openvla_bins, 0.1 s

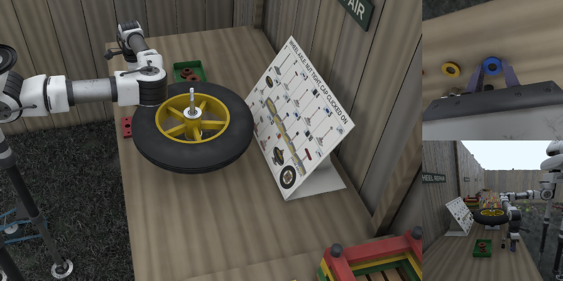R -265 -200 1606, 0 70 72, -24 -70 68, 37. Base. Camera 1823, 1 -70 -71

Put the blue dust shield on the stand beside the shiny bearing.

129 124 122 128 128 128 62 128 128 128
